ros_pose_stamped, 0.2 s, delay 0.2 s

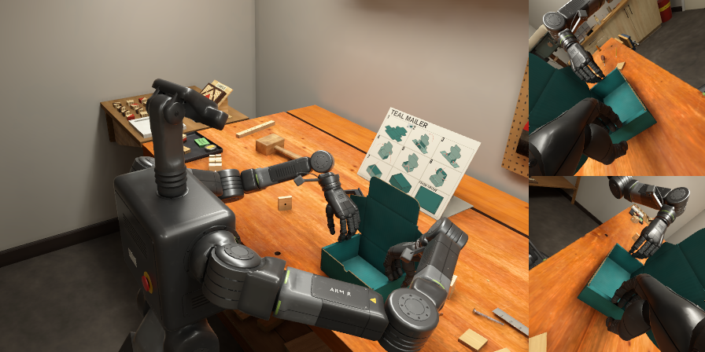R 517 -193 95, 0 0 -100, 3 100 0, 26, tips 15 26 124, 21 67 125, 4 67 125, -12 68 122, -27 70 109. L 518 56 95, 0 -1 -100, -2 100 -1, 26, tips 15 -26 124, 21 -66 125, 4 -67 125, -12 -67 121, -27 -70 109. Base. Camera -318 -867 934, 47 75 -46, 85 -53 0
right_pose: {position: {x: 0.5170, y: -0.1933, z: 0.0948}, orientation: {x: 0.013, y: 1.000, z: 0.002, w: 0.001}}
right_gripper: {position: 0.0259}
right_thumb: {thumb_x: 0.0152, thumb_y: 0.0260, thumb_z: 0.1245}
right_index: {index_x: 0.0212, index_y: 0.0668, index_z: 0.1246}
right_middle: {middle_x: 0.0035, middle_y: 0.0671, middle_z: 0.1247}
right_ring: {ring_x: -0.0124, ring_y: 0.0680, ring_z: 0.1215}
right_little: {little_x: -0.0273, little_y: 0.0696, little_z: 0.1092}
left_pose: {position: {x: 0.5176, y: 0.0564, z: 0.0953}, orientation: {x: -0.008, y: 1.000, z: -0.003, w: 0.001}}
left_gripper: {position: 0.0255}
left_thumb: {thumb_x: 0.0151, thumb_y: -0.0262, thumb_z: 0.1244}
left_index: {index_x: 0.0208, index_y: -0.0662, index_z: 0.1254}
left_middle: {middle_x: 0.0038, middle_y: -0.0672, middle_z: 0.1253}
left_ring: {ring_x: -0.0123, ring_y: -0.0675, ring_z: 0.1211}
left_little: {little_x: -0.0273, little_y: -0.0699, little_z: 0.1094}
base: {forward: 0.0000, left: 0.0000, turn_left: 0.000}

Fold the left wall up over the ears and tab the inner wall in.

right_pose: {position: {x: 0.5150, y: -0.1930, z: 0.0761}, orientation: {x: 0.012, y: 1.000, z: 0.000, w: 0.001}}
right_gripper: {position: 0.0264}
right_thumb: {thumb_x: 0.0153, thumb_y: 0.0260, thumb_z: 0.1245}
right_index: {index_x: 0.0213, index_y: 0.0677, index_z: 0.1250}
right_middle: {middle_x: 0.0046, middle_y: 0.0681, middle_z: 0.1253}
right_little: {little_x: -0.0272, little_y: 0.0694, little_z: 0.1092}
left_pose: {position: {x: 0.5160, y: 0.0575, z: 0.0747}, orientation: {x: -0.008, y: 1.000, z: 0.000, w: 0.001}}
left_gripper: {position: 0.0261}
left_thumb: {thumb_x: 0.0153, thumb_y: -0.0262, thumb_z: 0.1244}
left_index: {index_x: 0.0207, index_y: -0.0671, index_z: 0.1258}
left_middle: {middle_x: 0.0038, middle_y: -0.0667, middle_z: 0.1249}
left_ring: {ring_x: -0.0123, ring_y: -0.0676, ring_z: 0.1211}
left_little: {little_x: -0.0274, little_y: -0.0701, little_z: 0.1094}
base: {forward: 0.0001, left: 0.0000, turn_left: 0.000}
